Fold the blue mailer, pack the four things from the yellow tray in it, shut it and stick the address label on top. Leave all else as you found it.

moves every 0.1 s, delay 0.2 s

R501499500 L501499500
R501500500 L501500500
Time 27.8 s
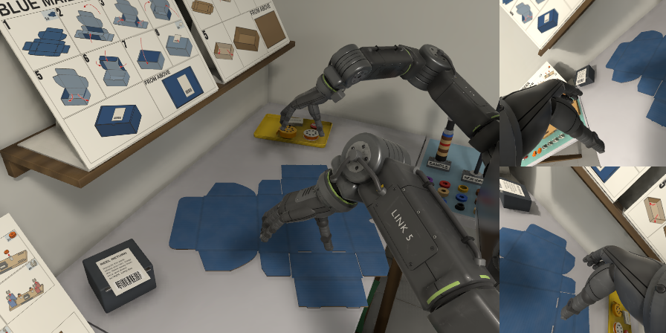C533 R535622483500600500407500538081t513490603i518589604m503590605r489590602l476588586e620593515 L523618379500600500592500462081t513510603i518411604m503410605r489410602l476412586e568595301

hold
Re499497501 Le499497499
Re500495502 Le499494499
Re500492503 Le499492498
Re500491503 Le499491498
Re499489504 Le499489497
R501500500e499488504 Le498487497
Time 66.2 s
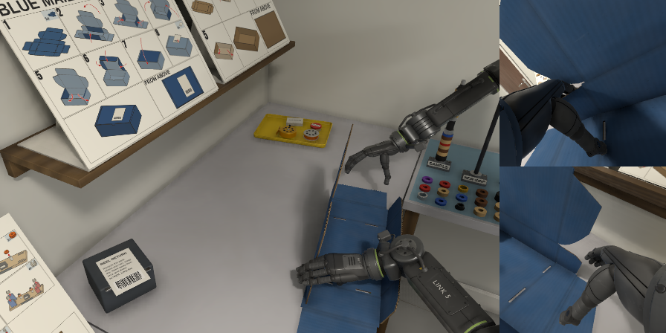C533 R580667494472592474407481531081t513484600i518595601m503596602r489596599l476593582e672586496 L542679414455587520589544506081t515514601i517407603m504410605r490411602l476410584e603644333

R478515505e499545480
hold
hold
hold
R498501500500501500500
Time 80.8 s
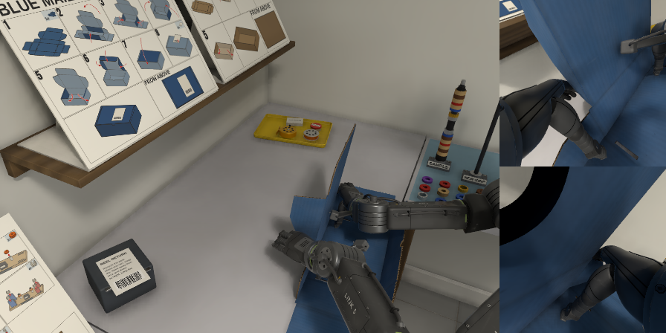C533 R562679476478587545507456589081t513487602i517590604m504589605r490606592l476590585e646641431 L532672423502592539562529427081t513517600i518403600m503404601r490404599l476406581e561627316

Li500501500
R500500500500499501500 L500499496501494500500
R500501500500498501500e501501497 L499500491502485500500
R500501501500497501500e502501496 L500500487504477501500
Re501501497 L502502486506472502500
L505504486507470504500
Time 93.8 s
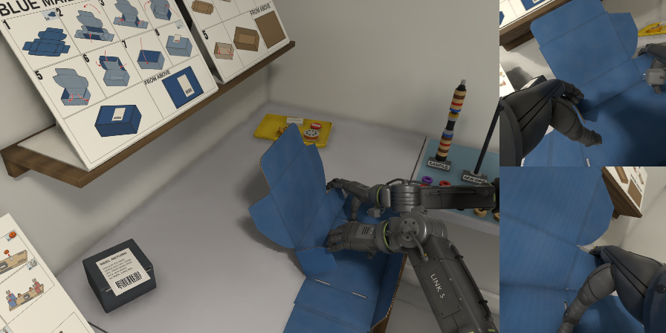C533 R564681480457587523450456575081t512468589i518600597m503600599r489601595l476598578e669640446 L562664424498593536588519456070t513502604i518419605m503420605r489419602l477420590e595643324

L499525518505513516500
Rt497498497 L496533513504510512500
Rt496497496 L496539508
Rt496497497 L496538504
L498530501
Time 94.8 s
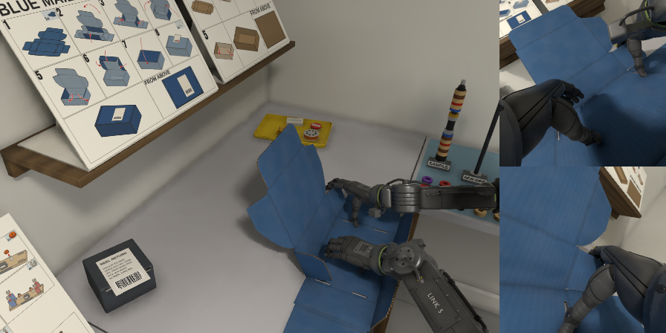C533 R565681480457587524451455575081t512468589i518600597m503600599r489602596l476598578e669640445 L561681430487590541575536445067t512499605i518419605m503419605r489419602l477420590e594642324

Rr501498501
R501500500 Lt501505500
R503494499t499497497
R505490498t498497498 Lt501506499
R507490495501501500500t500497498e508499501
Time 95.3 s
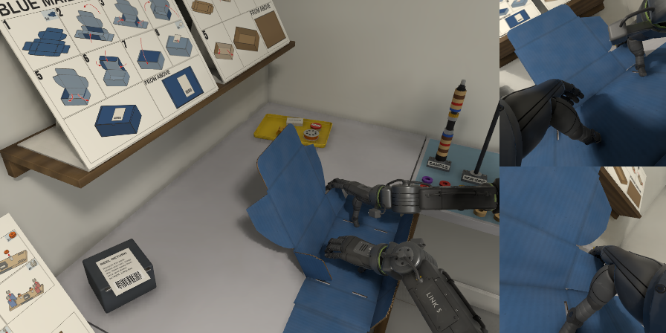C533 R565680480457587524450455574081t511469588i518600597m503600599r490602596l476598578e670640445 L561681430488590541575536444068t512499605i518419605m503419605r489419602l477420590e594643324

R509493493500503500500t501505505r500499500 Lt501507499
R510496491500504500500t503508507r499500499 L499507500
R509500491500504500500t501508506 Lt501507499
R506508494t501506503 Lt501508498
R504513496
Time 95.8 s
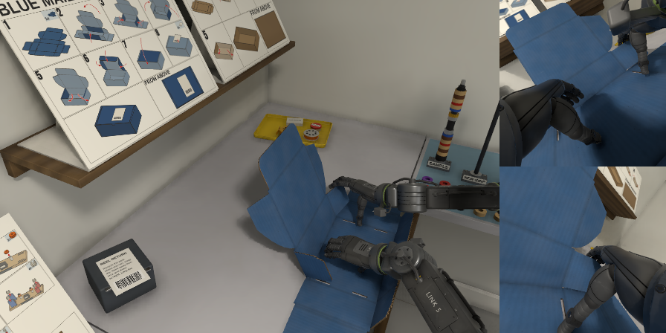C533 R568678477458587526453455576081t512475596i518600597m503600599r490602595l476598578e673640444 L561681430488590541575536444068t512500605i518419605m503419605r489419602l477420590e594642324

R502512499r500498501
R501509499r500497502 Lt501508499
Rr500495503 Lt501509499
Ri499498502
Rr501493504
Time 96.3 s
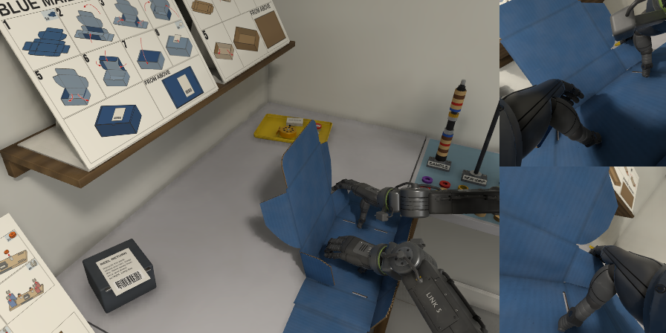C533 R569679476458587526454455576081t513479597i518602596m504602598r489605593l476598578e673641442 L561681430487590541575536444068t513500604i518419605m503419605r489419602l477420590e594642325

Rt500499500i499496503 Lt501510498
R500505500i499495503r501492505
R500499500i499494504r500492505 Lt501511498
R499494502498499500500i499494503r500491505
R499492506494495499500i499493503
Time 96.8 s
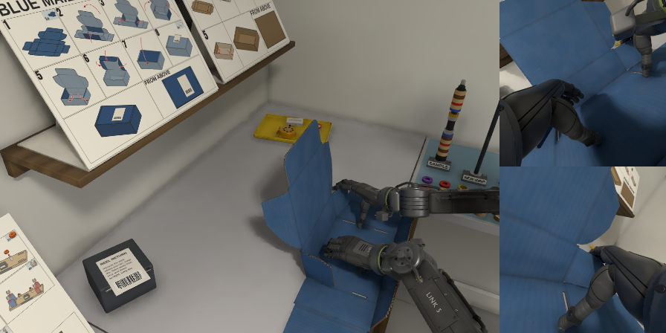C533 R569679476458587526454455576081t513479598i518603597m504601599r489603595l476598578e673641442 L561681430487590541575536444069t513500604i518419605m503419605r489419602l477420590e594642325

R499492510489491498500r501493503
R499494513486488497500i500497501
R500495512486488497500i501502499r501498500
R505497506489491497500i501504498r500500499
R510499498493493498500r500504498
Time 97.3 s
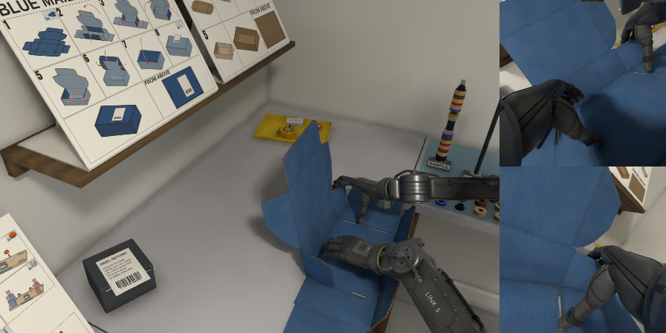C533 R569677480459591509443467576081t513478597i517597599m504600599r490595598l476598578e675637452 L561680430488590541575536444069t513501605i518419605m503419605r489419602l477420590e594642325

R514501492496495498500r499505498
R513502489500498499500r499505498
R506503490506505502500
R497504492512511504500e494517465
R491505494515514505500i500497502e484521456
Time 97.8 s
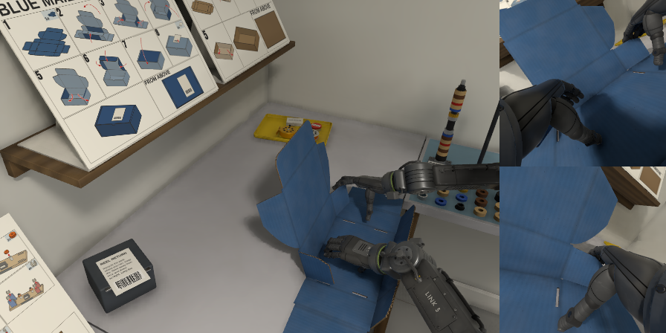C533 R573677477460591504440470574081t513478597i518602596m504600599r489602595l476598578e680635455 L561680430488590541575536444069t512501605i518419605m503419605r489419602l477420590e593642325

R489506495515514504500e480518459
R492510497511510502500i500497502
R495513498506506501500i500497502
R498512499r501498501
Ri500495503
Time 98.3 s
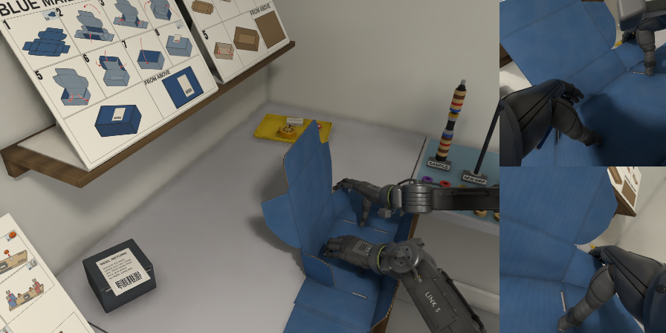C533 R570679477458587525453455576081t513478597i518603596m504601599r489604594l476598578e674641442 L561680430488590541575536444069t513501605i518419605m503419605r489419602l477420590e594643325

Ri500494503
Ri500493503r501496502
Ri499492503r501495502 Lt501511497
hold
R499507499i499493503r501495503
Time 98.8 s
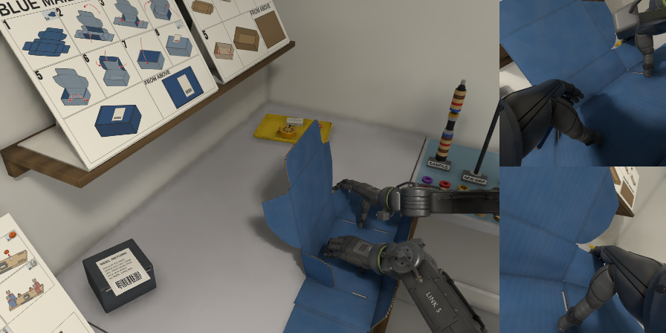C533 R570679477458587526454455577081t513479597i518601596m504601599r489603594l476598578e674641442 L561681430487590541575536444069t513501604i518419605m503419605r489419602l477420590e594643325

R499502499
R500499498i500494504r501495503 Lt501510498
R504498497 Lt501509498
R508498495r501494502 Lt501508498
R512500493i500494503 Lt502507498
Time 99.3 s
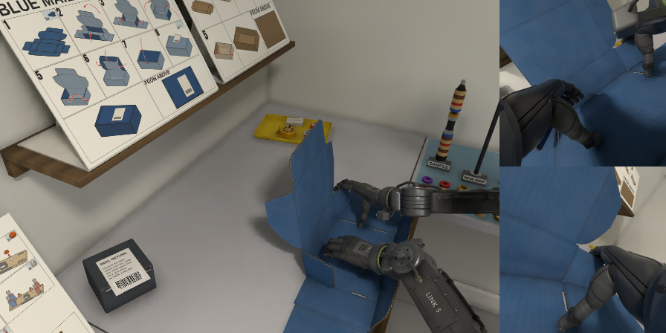C533 R570679476458587526454455577081t513479597i517600598m504600599r489601596l476598578e674641441 L561681430488590541575536444070t513501604i518419605m503419605r489419602l477420590e594643324

R512502493
R509508495r501499501
R505512497r501501500
Ri501496502
R501510499r501501500
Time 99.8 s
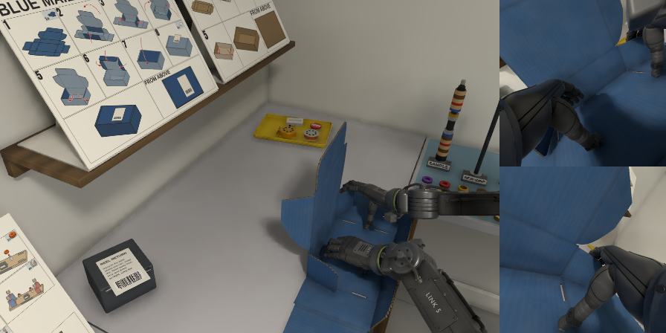C533 R574679474458587526454454576081t513478597i517599598m504600599r490598597l476598578e678641440 L561681430487590541575536444069t513501602i518419605m503419605r489419602l477420590e594643324

Rr500502500
Ri500496502r499502499
Rt499498499 Lt501508499
hold
Rt498497498i499496502
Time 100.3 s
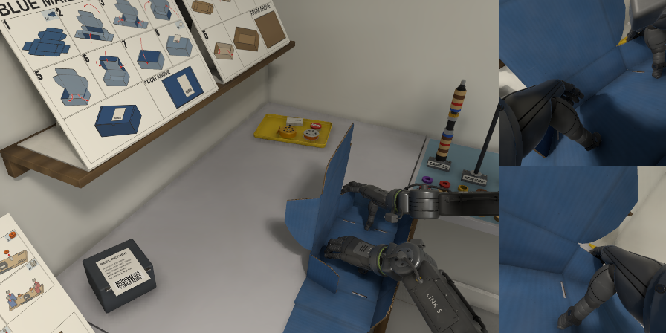C533 R574679474458587525454456577081t514480598i518600598m504600599r490601596l476598578e678641440 L561681430487590541575536444069t513501602i518419605m503419605r489419602l477420590e594643325

hold
Rt498496498
Rt498496498
Rt498495498
Rt498495497
Lt500508499
Ri500495502
Rt498494496
hold
Ri499495502
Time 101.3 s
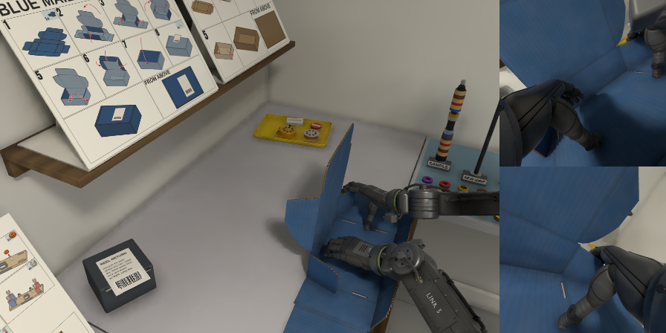C533 R574680474458587525454456577081t513480597i518600597m504600599r490601596l476598578e678641440 L561681430487590541575536444069t513501602i518419605m503419605r489419602l477420590e594643325

Rt497492496
Rt497491495
Rt498489494 Lt500508499
Rt497488493
Rt496489493i499497503 Lt500509499
Rt497489492
Rt495489492
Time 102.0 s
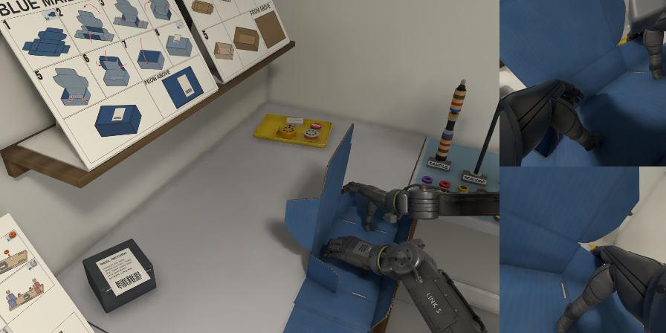C533 R574680474458587525454456577081t514476597i518600597m504600599r490601595l476598578e678641440 L561681430487590541575536444070t513501602i518419605m503419605r489419602l477420590e594643325

Rt498491492
Rt497491492i500493503
Rt499491492i500492504
Rt499494494
Rt498494493i499493503
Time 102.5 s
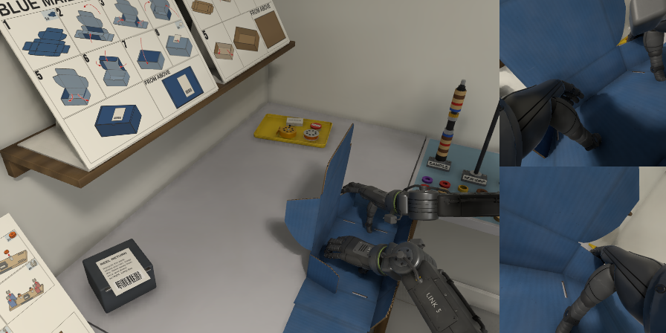C533 R574680474458587526454455577081t513470592i518601597m504600599r490601595l476598578e678641439 L561681430487590541575536444070t513502603i518419605m503419605r489419602l477420590e594643325

Ri499492503
R500505499t493496494 Lt500509498
Rt496497496 Lt500510498
hold
Rt497496496
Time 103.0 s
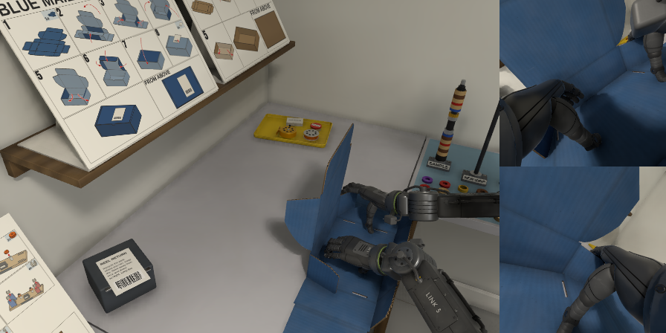C533 R574680474458587526454455577081t512468589i517599598m504600599r490601595l476598578e677641439 L561681430487590541575536444070t513502602i518419605m503419605r489419602l477420590e594643325

Ri500496503 Lt500516497i500496500m501491500r500492500l500493496
L500498500t500525493i500487496m501485497r500487497l500490494
L500488499t501526492i500487496r500487496l499487492
Rt496496496i500495502 L499473493498499500500t500524490m500493497l499491494
Rt497496496 L496456486495498500500t500507496l499494496
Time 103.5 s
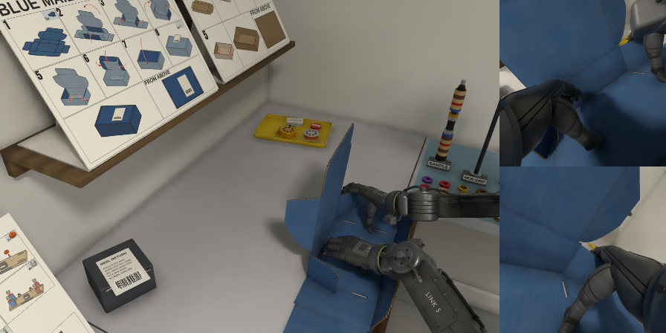C533 R574681474458587526454455577081t512468589i517600598m504600599r490601595l476598578e678641439 L561680430487590541575536444081t514511603i518411603m504408604r489409601l477414587e594643324

Rt497497496 L495446480492498499500t499494503
Rt501497496i500497502 L495443476490498499500t499491505e479494490
Rt499497496 L499453470494501501500t499493503
Rt500496497 L506467464499506505500t500495502l500501500
Rt499496497i500496502 L511480460504510507500
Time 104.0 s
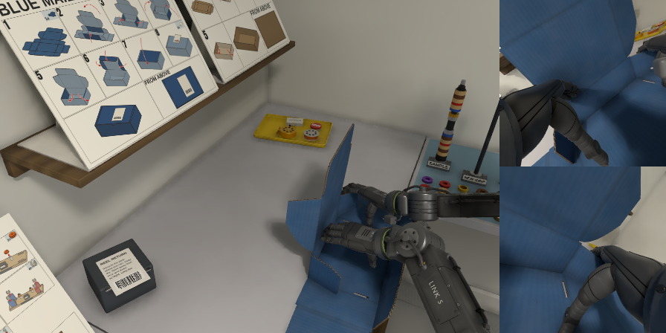C533 R574681474458587525454456577081t513468588i518600598m504600599r490601595l476598578e678641439 L559664424487593534577531444081t512520599i518405601m504404602r489404598l476406581e588641320

L515486457507512509500
Rt498497496 L516492456508513509500
Rt495498497 L517497455509513509500
Rt500497496 L517502455509513509500l500500501
L518505456510513508500
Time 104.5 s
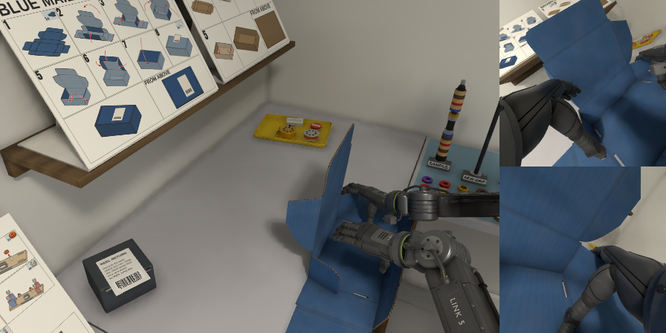C533 R574681474458587525454456577081t512468589i518600598m504600599r490601595l476598578e678641440 L563656409482589541565542437081t513516600i518405601m504404602r489404598l476407581e588632298

Rt497497496 L515516467510513508500
Rt497497497 L510530480510512507500
L506543491509512507500
Rt500497497 L503549497508511506500
L491537501506508504500
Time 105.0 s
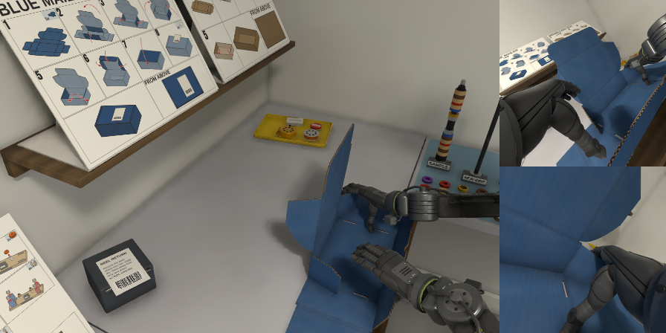C533 R574681474458587526454455577081t510469588i518600598m504600599r490601595l476598578e678641439 L568660396480580556549557435081t513516600i518405601m504404602r489404598l476407582e600624284

Rt502496498 L474521508
Rt501496498 L463501520t499495502
Rt499497497 L459491531t498492503e433506513
Rt499497497 L465490544500500500500e425506523
Rt498497496i501497501 L478490548498499499500t499498500e423501528
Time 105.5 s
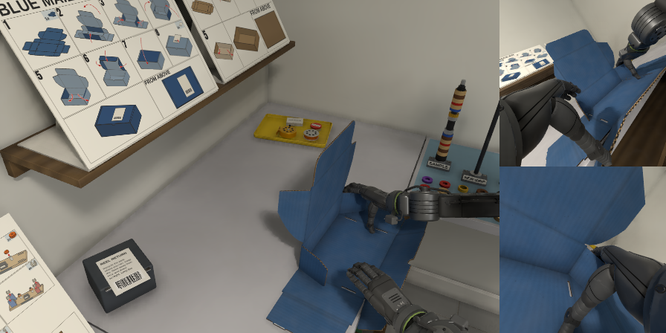C533 R574681474458587525454455577081t512468589i517599598m504600599r490601595l476598578e678641439 L562670398483577562541563434081t514519599i518405601m504404602r489404598l476407582e600629290

Rt497497496 L492494550492499496500t500501500e420496536
Rt497497497i502497501 L503500549486499492500e423493545
L514506545480500489500t501501500
L524511539477501487500
Rt498498496i501499501 L530515530476501487500
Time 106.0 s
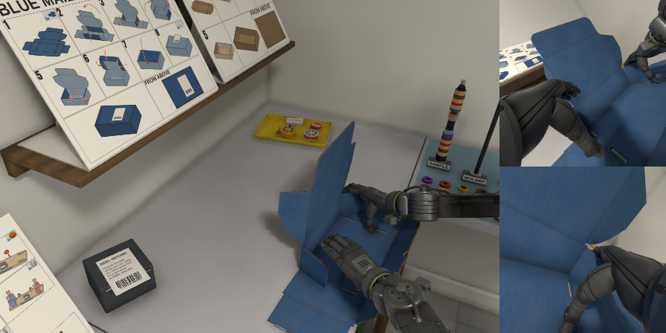C533 R574681474458587525454456577081t511468589i518599598m504600599r490601595l476598578e678641439 L556667417486581557545556431081t512516600i518405601m504404602r489404598l476407582e571629305

L531516522477501487500
Rt501498497 L529516513479501488500
Rt498497497i501498502 L525514507483501490500
L518509503489501493500
L510504501
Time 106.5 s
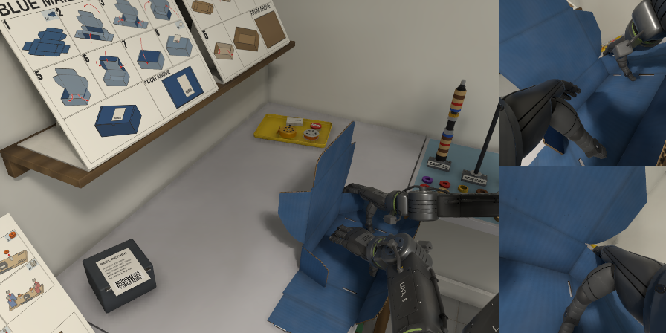C533 R574681474458587525454456577081t512468588i518600597m504600599r490601595l476598578e678641439 L567674427501595530552525418081t513516600i518405601m504404602r489404598l476407582e563630321

L497490503500501500500
L486476505505500503500e489492499
Ri501495503 L484457502510500506500e488489490
L490444494513500508500e491488480
Ri501494503 L508449479515500509500e504493466
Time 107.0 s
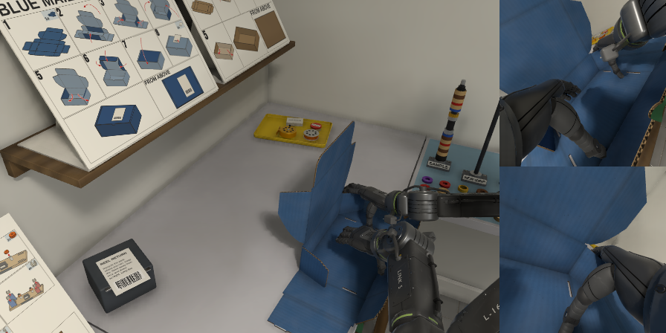C533 R574681474458587525454456577081t512468589i518602597m504600599r490601595l476598578e678641439 L567670428503596528551522417081t513516600i518405601m504404602r489404598l476407582e560629323

L527466464515500509500e519498454
L539491457511500507500
Ri500495502 L543512458507500504500
Rt498498497 L531527470
L514535484
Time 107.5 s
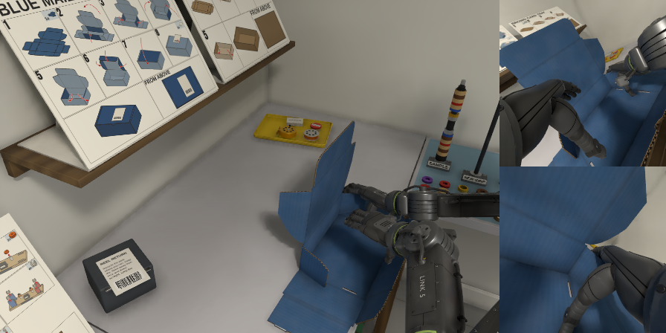C533 R574681474458587525454456577081t512468589i518600598m504600599r490601595l476598578e678641439 L573658418494590543548540422081t513516600i518405601m504404602r489404598l476407582e566628307

Ri500497501 L492527500
Ri500498501 L475514510
L478501501
L492495485e492487486
Ri501498502 L503495478
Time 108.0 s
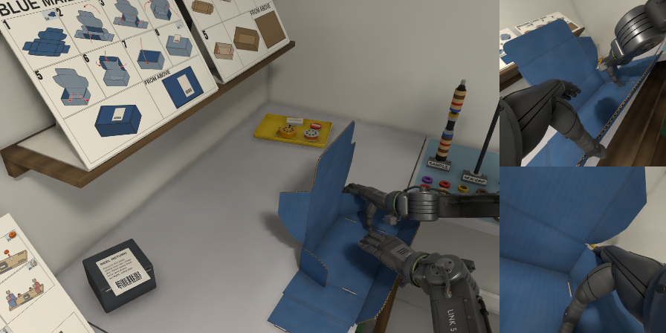C533 R574681474458587525454456577081t512469588i517599598m504600599r490601595l476598578e678641439 L574667415493589544548542423081t513516600i518405601m504404602r489404598l476407582e570628304

L506497483
Rt498498499
hold
hold
Rt499498497
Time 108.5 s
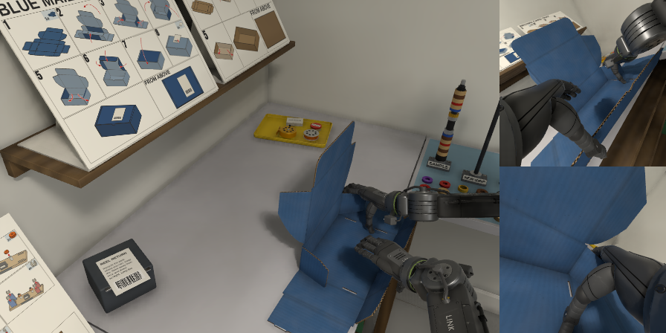C533 R574681474458587525454456577081t511468589i518600598m504600599r490601595l476598578e678641439 L574666409493589544548542423081t513516600i518405601m504404602r489404598l476407582e569625300

Rt497499497 L500500499
R500505500 L494504487502503505500
R500507500t498499498 L487510472505506511500
R500507500 L476522465508506514500
Rt501498499 L469533468511505512500e527494472
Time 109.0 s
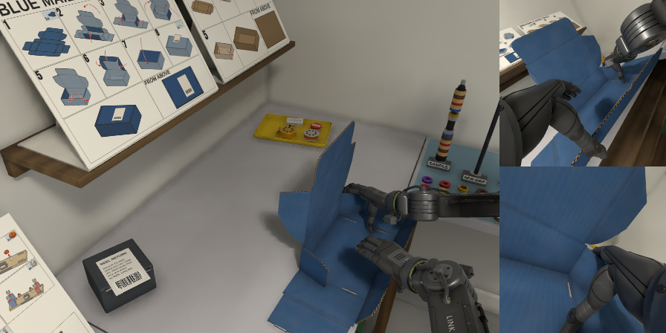C533 R574681474458587525454456577081t510469588i518601598m504600599r490601595l476598578e678641439 L573666408492589545546543423081t513516600i518405601m504404602r489404598l476407582e570623296

Rt500498499 L467529480509503508500
Rt501498499i500495502 L469515492
Rt500498499 L471499502
Rt500498499 L471489508
L471486518
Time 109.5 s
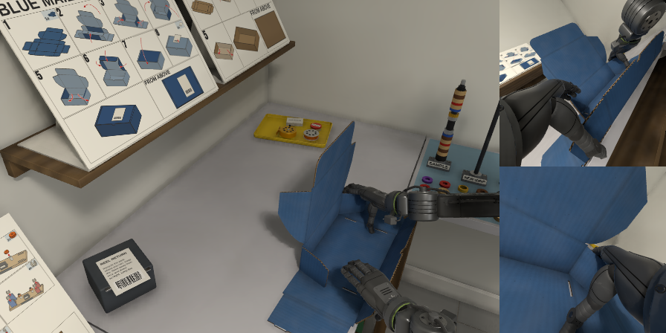C533 R574681474458588525454456577081t511469588i518600598m504600599r490601595l476598578e677641440 L562674399483581556536557426081t513516600i518405601m504404602r489404598l476407582e575621290

Ri500497501 L470484530
Rt499498499 L477485541498500500500
L487487546496500499500t499500500
Rt497498498 L495491537
Rt499499498i500499501 L499495523497500499500
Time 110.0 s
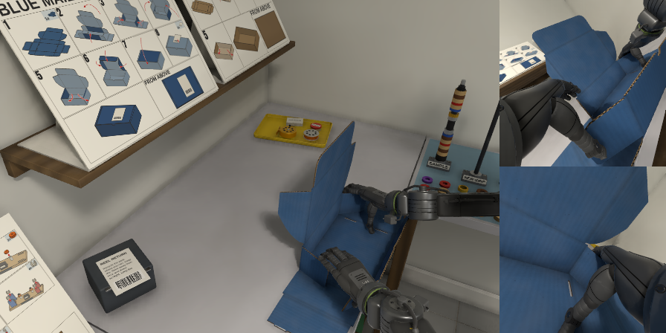C533 R574681474459588524453457577081t512468589i518598598m504600599r490601595l476598578e677641440 L551669409483582555536557426081t513517600i518405601m504404602r489404598l476407582e565621299

Rt498499498
Lt500498500
Lt501498500
hold
Ri501497502
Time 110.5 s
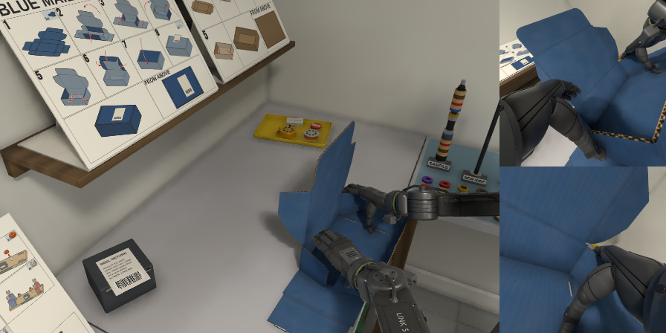C533 R574681474459588524453457577081t511469588i517600597m504600599r490601595l476598578e677641440 L550667416484584552536554424081t512517600i518405601m504404602r489404598l476407582e561622304

Rt497499498
Rt498499498 L501499501
Rt499499499 L500499502
Lt501499501
Ri500496503
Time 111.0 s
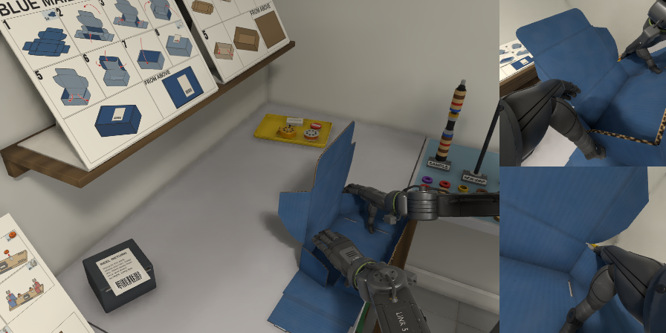C533 R574681474459588524453457577081t511469588i518601597m504600599r490601595l476598578e677641440 L550667416484584552536554424081t512516599i518405601m504404602r489404598l476407582e561622304

hold
Rt498499499
Ri500494503
hold
hold
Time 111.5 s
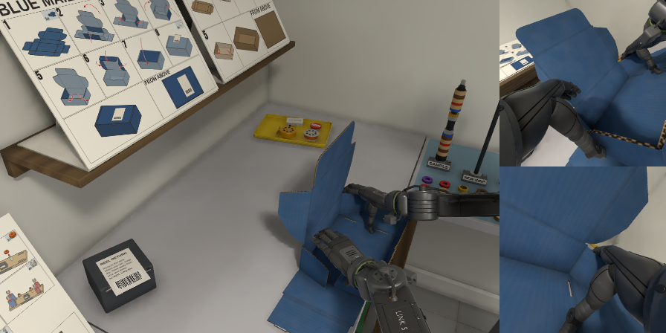C533 R574681474459588524453457577081t511469588i518602597m504600599r490601595l476598578e677641440 L550667416484584552536554424081t513517600i518405601m504404602r489404598l476407582e561622304

Rt499499500
L503501507499500499500
L509503520496500497500
Rt498499499i501495502 L518505532491500495500t500499500e483504537
Rt497499499 L528508535486500493500e481504546
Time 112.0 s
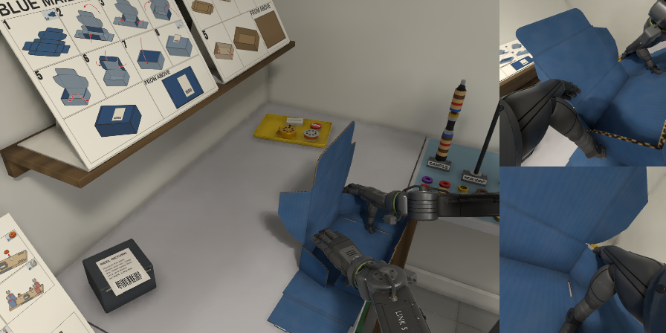C533 R574681474459588524453457577081t511468589i518600598m504600599r490601595l476598578e677641440 L551667418485584552537553424081t513517600i518405601m504404602r489404598l476407582e560622306

Rt496499499 L534510530482500491500e482502548
Rt497500499 L537514521479500490500e486501545
Rt496499499i500498502 L535516512479500490500
Rt501499498 L531518506481501491500
Rt498500499 L524515502486501494500t502500500
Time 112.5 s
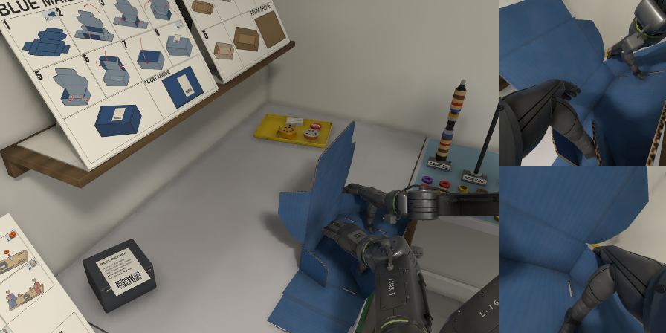C533 R574681474459588524453457577081t511468589i518598598m504600599r490601595l476598578e677641440 L562671428493594535542534416081t512516600i518405601m504404602r489404598l476407582e554623323

Ri501496502 L515510500491500496500
Rt497500499 L503498502497500499500
L488480508503500501500t502501500
Ri500496502 L480466513508499503500
Rt498500499 L479459512510496503500t502502500
